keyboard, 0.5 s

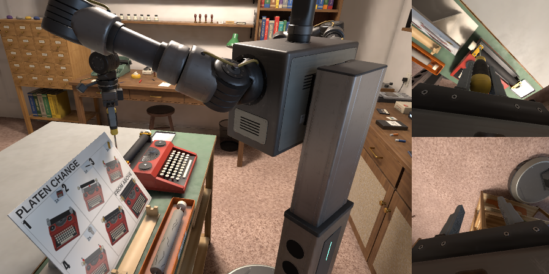R 366 451 1453, 0 100 0, 34 0 -94, 68. L -323 389 920, 0 100 0, -35 0 94, 29. Base. Camera 1472, 1 44 90, 100 -2 0

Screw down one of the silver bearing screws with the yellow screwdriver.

L> r1 q60 x29
